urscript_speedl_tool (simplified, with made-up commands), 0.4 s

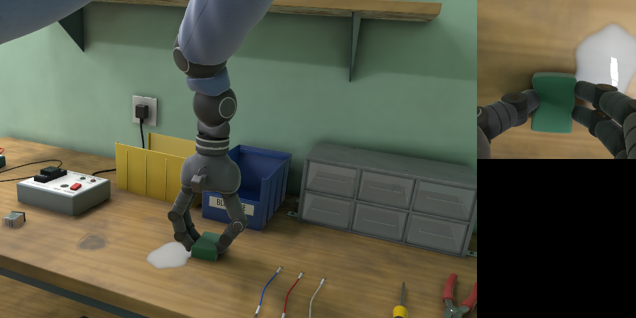R -30 379 704, 0 100 0, -96 0 29, 36, tips 0 -30 176, 15 28 177, -15 28 177. Camera 406, 2 29 96, 100 -8 0

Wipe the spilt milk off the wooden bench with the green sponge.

speedl(in_tool([0.019, 0.125, -0.001, 0.00, 0.00, 0.00]), a=5)
rq_move(220)
set_thumb([0.000, 0.000, 0.000])
set_index([0.000, 0.000, 0.000])
set_middle([0.000, 0.000, 0.000])
